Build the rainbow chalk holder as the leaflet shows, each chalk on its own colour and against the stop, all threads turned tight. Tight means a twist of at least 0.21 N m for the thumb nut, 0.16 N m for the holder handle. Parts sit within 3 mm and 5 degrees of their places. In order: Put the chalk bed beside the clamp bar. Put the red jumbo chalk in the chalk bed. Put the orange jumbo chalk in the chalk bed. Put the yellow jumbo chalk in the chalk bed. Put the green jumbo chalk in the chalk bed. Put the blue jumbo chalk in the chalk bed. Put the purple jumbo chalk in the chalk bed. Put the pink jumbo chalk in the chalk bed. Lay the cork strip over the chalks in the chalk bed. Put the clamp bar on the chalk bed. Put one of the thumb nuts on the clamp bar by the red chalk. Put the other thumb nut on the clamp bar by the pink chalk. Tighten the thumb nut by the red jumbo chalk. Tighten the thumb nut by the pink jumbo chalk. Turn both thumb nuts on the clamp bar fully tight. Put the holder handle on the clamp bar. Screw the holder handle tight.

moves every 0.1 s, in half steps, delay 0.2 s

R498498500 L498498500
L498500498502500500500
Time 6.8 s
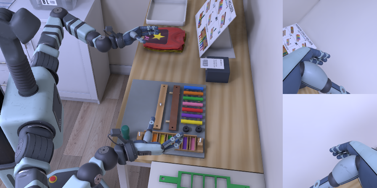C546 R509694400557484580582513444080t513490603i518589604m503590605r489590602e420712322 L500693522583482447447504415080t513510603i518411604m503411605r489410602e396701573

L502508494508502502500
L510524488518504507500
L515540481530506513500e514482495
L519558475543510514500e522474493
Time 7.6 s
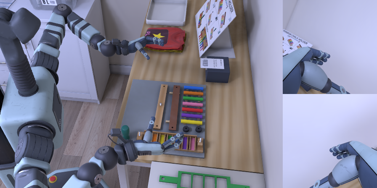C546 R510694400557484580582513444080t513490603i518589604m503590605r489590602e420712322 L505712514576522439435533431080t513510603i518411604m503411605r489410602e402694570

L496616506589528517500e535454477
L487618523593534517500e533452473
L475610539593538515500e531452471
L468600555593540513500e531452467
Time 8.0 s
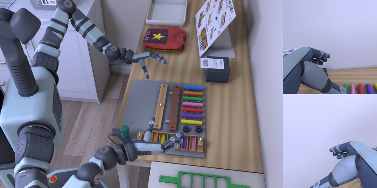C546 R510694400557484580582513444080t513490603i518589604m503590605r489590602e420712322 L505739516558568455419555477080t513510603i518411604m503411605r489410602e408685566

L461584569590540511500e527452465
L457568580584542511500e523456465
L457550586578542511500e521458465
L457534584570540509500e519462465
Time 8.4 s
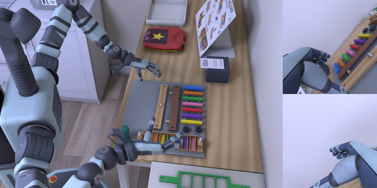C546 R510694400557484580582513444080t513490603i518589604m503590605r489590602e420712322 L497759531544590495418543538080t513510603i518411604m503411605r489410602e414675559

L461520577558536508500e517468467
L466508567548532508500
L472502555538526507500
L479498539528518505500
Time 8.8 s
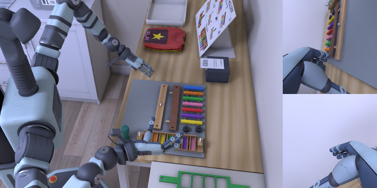C546 R510694400557484580582513444080t513490603i518589604m503590605r489590602e420712322 L489765549541588524432512572080t513510603i518411604m503411605r489410602e417667552

L487498523516510503500
hold
hold
hold
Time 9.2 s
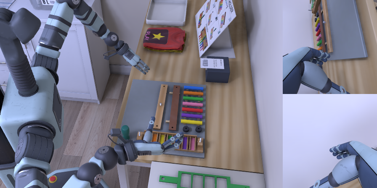C546 R510694400557484580582513444080t513490603i518589604m503590605r489590602e420712322 L486765555542585533439500579080t513510603i518411604m503411605r489410602e417665550

hold
hold
L496498500
hold
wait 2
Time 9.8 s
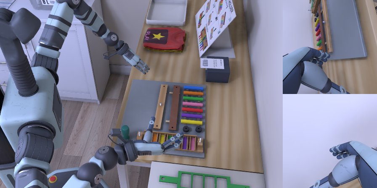C546 R510694400557484580582513444080t513490603i518589604m503590605r489590602e420712322 L486764555541585533438500579080t513510603i518411604m503411605r489410602e417665550

R498500500
R498502506496498500500
R503508516490492500500
R507516528482488501500
R509526540472482499500
R510534550466476497500
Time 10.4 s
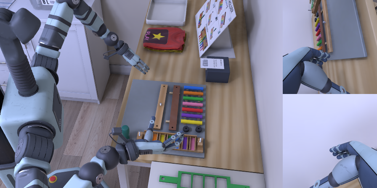C546 R510696404553490584585509448080t513490603i518589604m503590605r489590602e422710322 L486764555541585533438500579080t513510603i518411604m503411605r489410602e417665550

R508542558460470497500
R506550564452464494500
R502560566448458488500e545450524
R498570566445454484500e549444532
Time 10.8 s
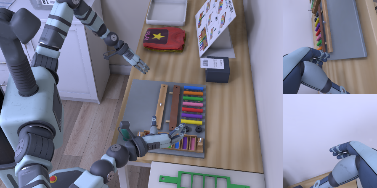C546 R512706417533517593594494467080t513490603i518589604m503590605r489590602e430703325 L486764555541585533438500579080t513510603i518411604m503411605r489410602e417665550

R492574562443448480500e553446538
R488582556441442474500e556448544
R482586545441436468500e558448554 L498498498
R477588535445430464500e556450560
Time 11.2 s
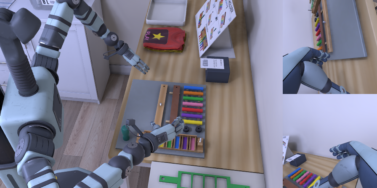C546 R510724430503553585596475513080t513490603i518589604m503590605r489590602e441691333 L486764555541585533438500579080t513510603i518411604m503411605r489410602e417665550

R473586523448424460500e557454570
R472584509452418456500e555458576
R472580495456412454500e553462582
R471572485462408455500e549468586
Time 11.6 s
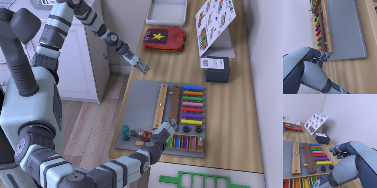C546 R505745435484584552562467572080t513490603i518589604m503590605r489590602e453681348 L486764555541585533438500579080t513510603i518411604m503411605r489410602e417665550

R473562477468406457500e543476588
R477552469475404461500e537482589
R481542463479402465500e533486589
R485532461483404471500e527492587
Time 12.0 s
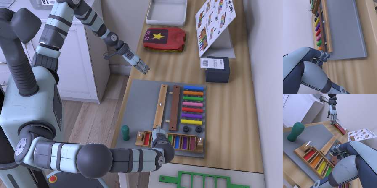C546 R500759429489598519489480597080t513490603i518589604m503590605r489590602e462675366 L486765555541585533438500579080t513510603i518411604m503411605r489410602e417665550

R489520462487408476500
R491510464489412484500
R495502466492418490500
R497498470494428494500
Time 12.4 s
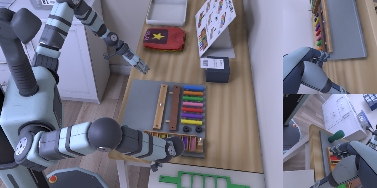C546 R498765421500600505426497567080t513490603i518589604m503590605r489590602e467673384 L486765555541585532438500579080t513510603i518411604m503411605r489410602e417665550

R499494474494438498500
R499492480496448500500
R499492484496458502500
R500494488496470502500
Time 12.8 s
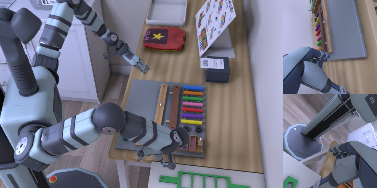C546 R498764415501600501403501525080t513490603i518589604m503590605r489590602e468674396 L486765555541585532438500579080t513510603i518411604m503411605r489410602e417665550

R498496492498484502500
R498498496500494500500
L498498498
hold
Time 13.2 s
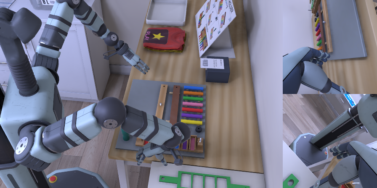C546 R498763414500600500400500510080t513490603i518589604m503590605r489590602e468674400 L486765555541585532438500579080t513510603i518411604m503411605r489410602e417665550

hold
hold
hold
R496498496
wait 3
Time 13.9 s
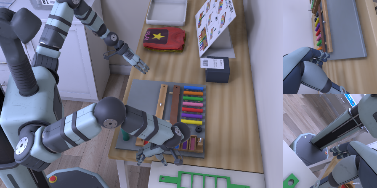C546 R498763414500600500401500510080t513490603i518589604m503590605r489590602e468674400 L486765555541585532438500579080t513510603i518411604m503411605r489410602e417665550

hold
Rr500496501
Ri501500500m501500500r500476499
Ri502500500r501450481
Rm502500500r502452459
Rr502473457
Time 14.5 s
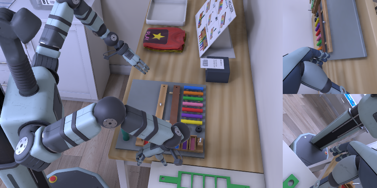C546 R498763414500600500401500510080t513490603i519589604m504590605r489561599e468674400 L486765555541585532438500579080t513510603i518411604m503411605r489410602e417665550

hold
Rr500501491
Rr500500497
R498496498 L498496498
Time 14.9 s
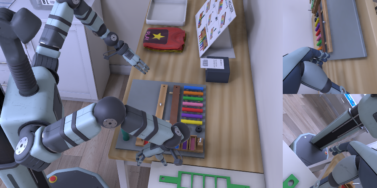C546 R498763414500600500401500510080t513489603i520589604m505590605r491534557e468674400 L486765555541585532438500579080t513510603i518411604m503411605r489410602e417665550

R498486498e502490498 L498484498e508488498
R498470498e504474498 L498468498e508470498
R498456498e502462498 L498454498e504458498
R498448498e500458494 L498446498e500454496
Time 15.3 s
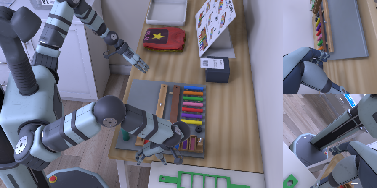C546 R498759414500600500401500510080t513489603i520589604m505590605r491534556e468671400 L486761555542585532438500579080t513510603i518411604m503411605r489410602e417662549

R498450498e500460496 L498450498e500456496
R498458498e504464498 L498458498e502462500
R498462498e504466500 L498462498e504464502
R498464498e504466500 L498462498e504464502
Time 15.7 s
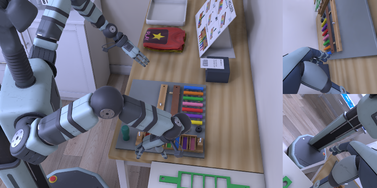C546 R498749414500600500401500510080t513489603i520589604m505590605r491534556e467661399 L485751555541585533438500579080t513510603i518411604m503411605r489410602e416652549

R498472498e506472502 L498470498e508470506
R496486498e508486502 Le508486506
R498496498e504498500 L500496498
hold
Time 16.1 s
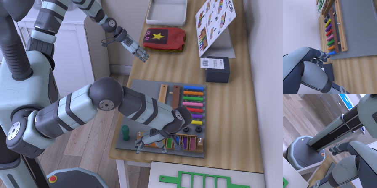C546 R497743414500600500401500510080t513489603i520589604m505590605r491534556e468654400 L485745555542585532438500579080t513510603i518411604m503411605r489410602e417645550

L498496498
hold
hold
B501506499
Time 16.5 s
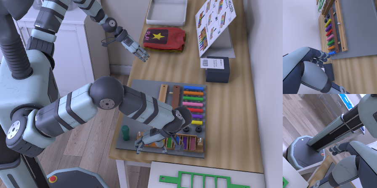C546 R498743414500600500401500510080t513489603i520589604m505590605r491534556e468654400 L486745555541585532438500579080t513510603i518411604m503411605r489410602e417645550

B502516498
B503528496
B504539495
B506547494
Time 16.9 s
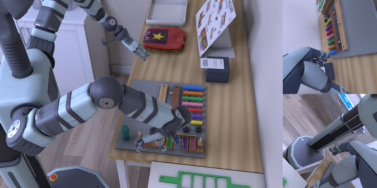C546 R497744418500600500401500511080t513489603i520589604m505590605r491534556e467654406 L486744560542585533439499579080t513510603i518411604m503411605r489410602e418645556

B507553493
B507556492
B507558492
B507556493
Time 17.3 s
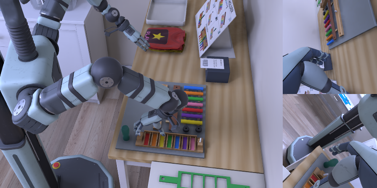C546 R496743440500600500401500513080t513489603i520589604m505590605r491534556e466654427 L488745582542585531440500580080t513510603i518411604m503411605r489410602e420645577

B506552493
B505546494
B504537495
B503527496
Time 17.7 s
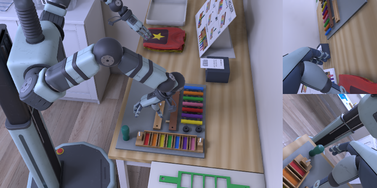C546 R496743461500600500401500515080t513489603i520589604m505590605r491534556e465654448 L491745603543585530442500582080t513510603i518411604m503411605r489410602e422645600

B502516498
hold
hold
hold
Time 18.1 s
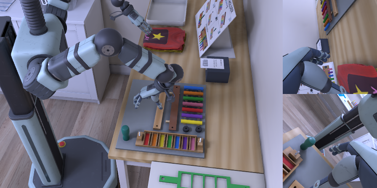C546 R496743468500600500401500516080t513489603i520589604m505590605r491534556e465654455 L492745610543585530443500582080t513510603i518411604m503411605r489410602e423645607

hold
hold
hold
hold
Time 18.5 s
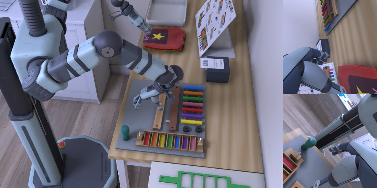C546 R496743467500600500401500516080t513489603i520589604m505590605r491534556e465654455 L492745609543585530443500582080t513510603i518411604m503411605r489410602e423645607

hold
hold
R517506481t500502501i500495501m500498500
R541514462t500506501i500491501m500494500
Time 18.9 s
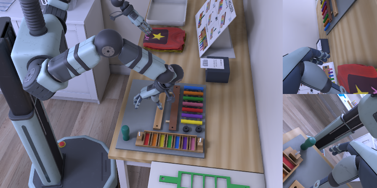C546 R496743467500600500401500516080t513489603i520589604m505590605r491534556e465654455 L492745609543585530443500582080t513510603i518411604m503411605r489410602e423645607

R560520448500502500500t500509501i500489501m500491500
R570526439t500510501i500490500m500490500
R570534437t500510500i500496500m500489500
R560544446t500504500i500496500m500495500
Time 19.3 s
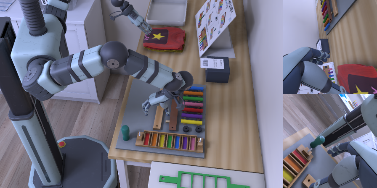C546 R508747457500600500401500516067t513499605i520577606m505581605r491534556e471666447 L492745609543585530443500582080t513510603i518411604m503411605r489410602e423645607

R535566467500502500500t500504500m500495500
R510584490t500503500i500499500m500498500
R500578500500500498500t500515499i500495500m500493499r500500498
R498558502t500501500i500499500m500499500r501500500
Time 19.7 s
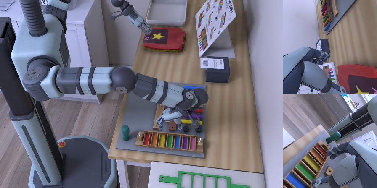C546 R516762449499600500402499518056t513505605i520573606m505573605r491534556e475687443 L492745609543585530443500582080t513510603i518411604m503411605r489410602e423645607

R496530500t500508500i500495500m500496500r500500499
R496508500t500495500i500501500m500502501r500500501
Rm500502500
hold
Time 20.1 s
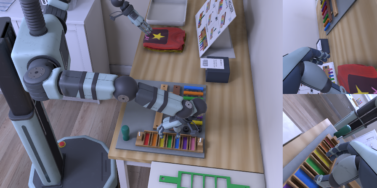C546 R517770449500600500401500517045t513512605i520569606m505570605r492534555e475694444 L492745609543585530443500582080t513510603i518411604m503411605r489410602e423645607

hold
hold
R496514498
R496530500
R496532500
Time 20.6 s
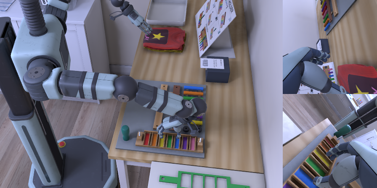C546 R517770450500600500401500517052t513507604i520571606m505572605r491534556e475695444 L492745609543585530443500582080t513510603i518411604m503411605r489410602e423645607

R498524498
R496512498
hold
hold
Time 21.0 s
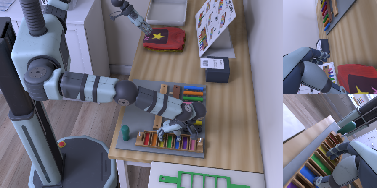C546 R517776450500600500401500517052t513507604i520571606m505572605r491534556e475701445 L492745609543585530443500582080t513510603i518411604m503411605r489410602e423645607

Rt500502500i500499500m500498500
Rt500505500i500496500m500495500
Rt500505500
Rt500505500i500495500m500495500
R498502498t500504500m500495500
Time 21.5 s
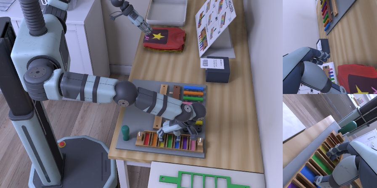C546 R516776450500600500401500517046t513510604i520570606m505568605r491534556e475701445 L491745609543585530443500582080t513510603i518411604m503411605r489410602e423645607

Rt500499500i500495500m500500501
Ri500495500
Rt499500500i500499500
Rt501512499i500495499m500494499r500500499
Rt502524495i499489498m500489497r500500497
Rt503531491i499484497m499484495
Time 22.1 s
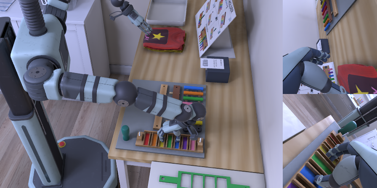C546 R517776450500600500401500517042t513512605i520567605m505567605r491534555e475701445 L491745609543585530443500582080t513510603i518411604m503411605r489410602e423645607

Rr500500498
Rt502531491i498482497m499483496r500500498
Rr500500498
Rm500483495r500500498
R496500500
R498486500i499483496r500500498
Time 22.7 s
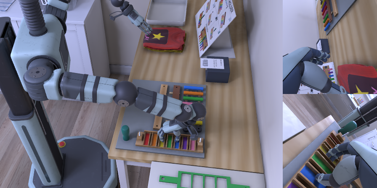C546 R517776450500600500401500517039t512514605i519566605m505566605r492534551e475701445 L491745609543585530443500582080t513510603i518411604m503411605r489410602e423645607

R498470498
R494458500500504498500
R490456508500508498500m499484495r500501498
R485470523500518500500
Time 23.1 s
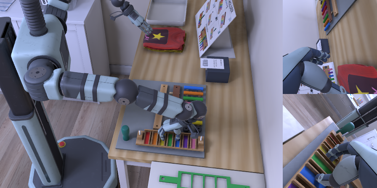C546 R517772450500600500402500518039t512514605i520565605m506566605r492534549e475695444 L492745609543585530443500582080t513510603i518411604m503411605r489410602e423645607

R479488535500528500500
R475498541500534500500
R476498543502536500500t504531490r500501499
R476498545502536500500
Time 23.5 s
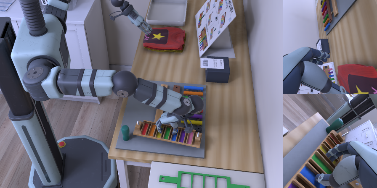C546 R513768457500600499407500536039t512514605i520565605m505566605r492535547e475686444 L492745609543585530443500582080t513510603i518411604m503411605r489410602e423645607

R476496545500536500500
R476496543500536500500
R476498543500534500500
R478498543502534500500
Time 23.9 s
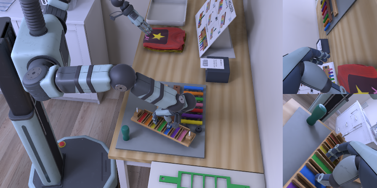C546 R509768467500600499420500560039t513514604i520565605m505565605r491536547e474678443 L492745609543585530443500582080t513510603i518411604m503411605r489410602e423645607

R478498545502536500500
R476496543500536500500
R476496543500536500500e492478488
R478498543500536498500e494482488
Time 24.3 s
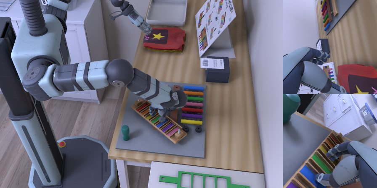C546 R504768477500600500439500579039t513514604i520565605m505565605r491536546e472672442 L492745609543585530443500582080t513510603i518411604m503411605r489410602e423645607

R478498545500534498500e494486492
R476498545502534500500e494486496
R476496543502536500500t502531490e496488498
R478496543500536500500e496490498
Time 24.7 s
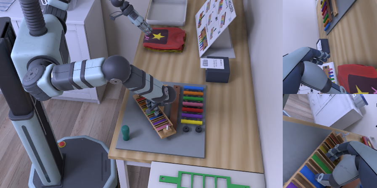C546 R500768487500600500462500593039t513514604i520565605m505565605r491536546e470668440 L492745609543585530443500582080t513510603i518411604m503411605r489410602e423645607

R478498545500536500500e498494502
R478498543500536500500
R476498543500534498500
R476498545502534498500
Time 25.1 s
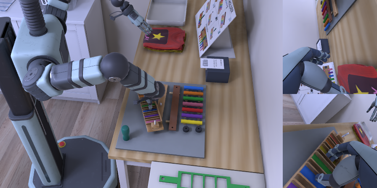C546 R495768497499600499489501599039t513514604i520565605m505565605r491536546e469665440 L492745609543585530443500582080t513510603i518411604m503411605r489410602e423645607

R478498543502534500500
R483506533500528500500
R487518523500520500500
R490528510500510500500
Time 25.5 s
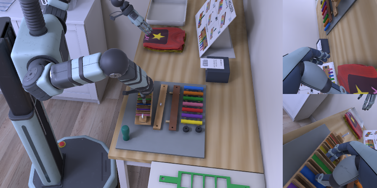C546 R491769506500600500513500599039t513514604i520565605m505565605r491536546e470664444 L491745609543585530443500582080t513510603i518411604m503411605r489410602e423645607

R496530502
R500526498
R498520498t501524494i499488498m500488497
R498510498t500508499i500496499m500496499
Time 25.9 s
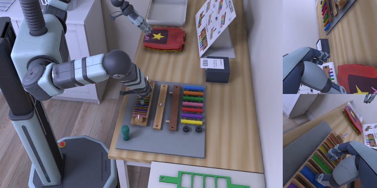C546 R490775507500600499518501598039t513514604i520565605m505565605r491536546e472669446 L492745609543585530443500582080t513510603i518411604m503411605r489410602e423645607

Rt500501500i500501500m500501500
Rt500501500i500501500m500501500
Rt501500500i500502500m500501500
Rm500502500
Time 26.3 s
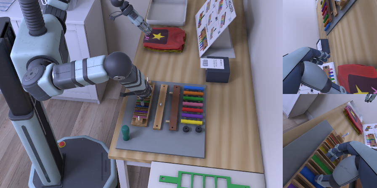C546 R490776508500600500518500598042t512511604i520565605m505566605r491536546e472670446 L491745609543585530443500582080t513510603i518411604m503411605r489410602e423645607

Rt500498500i500504501m500504501
Rt500493500i500509501m500508501r500499503
Ri500510501m500510501r500498505
Rt500497500i500511500m500509500r500498506
Rt500501500i500510499m500507500r500499505
Rr500500504
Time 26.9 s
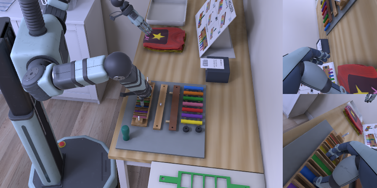C546 R490776507500600500518500598053t513505604i520570606m505572605r492534550e472670446 L491745609543585530443500582080t513510603i518411604m503411605r489410602e423646607

Rt500501500i500499499m500501500
Rt500507500i500498500m500497500
Rt501514499i500494500m500493499r500501498
Rt501520498i499492500m500491499r500500497
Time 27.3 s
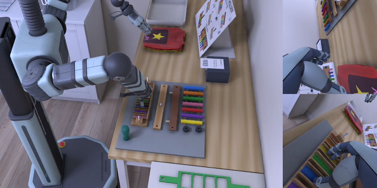C546 R490776507500600500518500598055t513506604i520575605m505573605r492534555e472670446 L491745609543585530443500582080t513510603i518411604m503411605r489410602e423646607

Rt501517498i499491500 Li499500500m500506500r500501500
Rt501518498i499490500m500493500r500500498 Li498500500m500528495r500517501
Rt501517497r500500498 Li496500500m501547477r501544490
Rt501518497i500493500m500492499r500500498 Li496500500m502542464r502552464
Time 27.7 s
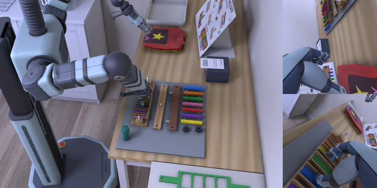C546 R490776508500600500518500598043t513513604i519571605m505567604r492534552e472670446 L491745609543585530443500582080t513510603i517411604m503415605r489411602e423645607

Rm500490498r500500498 Lm502522468r502535457
Lm501507482
Rr500501498 Lm500502493
Lm500500495r500500495
